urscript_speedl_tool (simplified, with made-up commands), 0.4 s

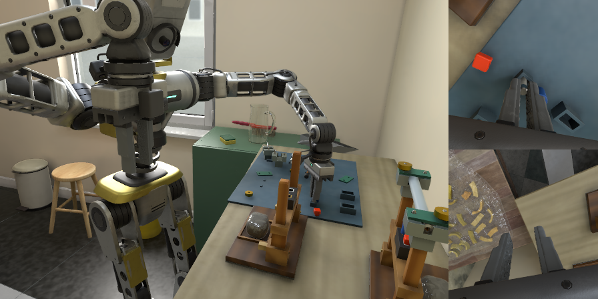R -133 190 463, 0 100 0, 44 0 90, 29. L 301 484 913, 0 100 0, -18 0 98, 9. Base. Camera 532, 1 34 94, 100 -2 0

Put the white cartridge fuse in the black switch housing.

right: speedl(in_tool([0.000, 0.000, 0.000, 0.00, 0.00, 0.00]), a=5)
right: rq_move(187)
left: speedl(in_tool([0.001, 0.000, -0.020, -0.01, -0.01, 0.00]), a=5)
left: rq_move(237)
set_base([0.000, 0.000, 0.000])
